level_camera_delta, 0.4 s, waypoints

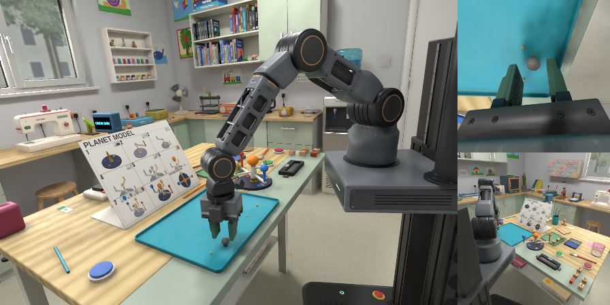R -42 390 591, 0 100 0, 95 0 -31, 36. Base. Camera 437, -2 28 96, 100 8 0

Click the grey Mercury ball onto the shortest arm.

R499523501500501500500 B500500500
